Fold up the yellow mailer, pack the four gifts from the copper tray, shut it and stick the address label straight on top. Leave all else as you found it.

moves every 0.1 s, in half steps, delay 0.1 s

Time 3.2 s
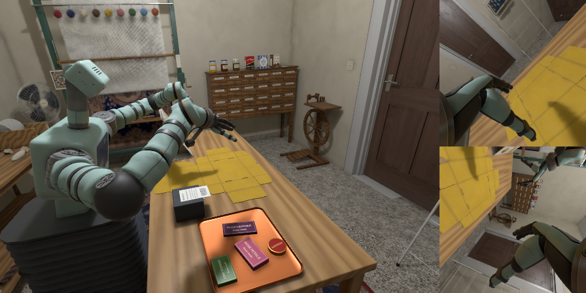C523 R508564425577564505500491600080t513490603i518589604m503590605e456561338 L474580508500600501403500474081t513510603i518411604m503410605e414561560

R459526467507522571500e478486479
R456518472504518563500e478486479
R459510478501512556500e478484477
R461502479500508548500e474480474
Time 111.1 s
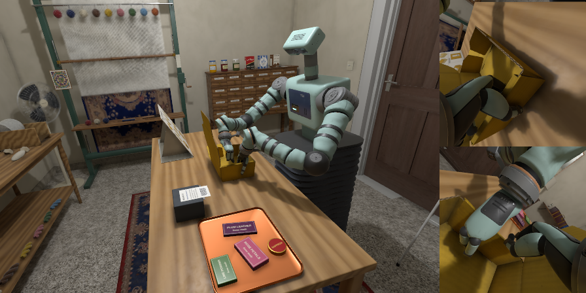C523 R506622483492598483516485402000t529555586i517535553m505534554e537601575 L520634484483592464531470410009t512470604i517449605m504448605e585599429

R501512502 Lm500500499
R501514502 Lt501498500i500502500m500501499
R501516502 Lt501496499i500504499m500502499
R502520499 Lt501495499
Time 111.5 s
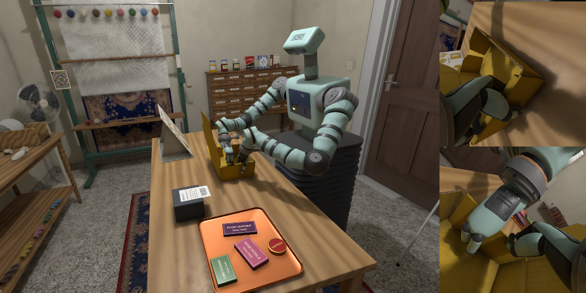C523 R505624483492598483516484402000t529556583i517535553m505534554e536600576 L520634484483592464531470410011t512472604i517448605m504447605e585599429

R502522499 Li500504499
R502524499t500497505 Li500504499
R501524497t500497507
Rt500496508
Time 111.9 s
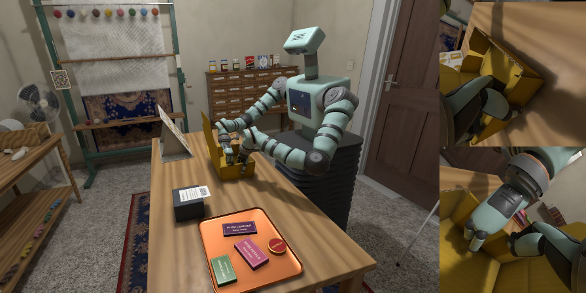C523 R505625484493598482516483403000t529558580i517535553m505534554e536601576 L520634483483592464531470410009t513470604i517449605m504448605e585599429

Rt500495509 Lt500497500i500503499
Rt500494510 Lt500498500
Rt500493510 Li500502499m500500501
Lt501498500i500501500m500499501
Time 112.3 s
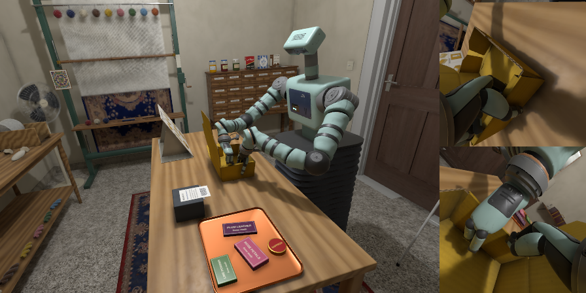C523 R505625484493598482516483403000t529558581i517535553m505534554e536601576 L520634483483592464531471409010t512471604i517449605m504448605e585599429

Rt499492510 Lt500499500
Rt499492511 Lt501500500i501500500
Rt499491512 Li500500499
hold
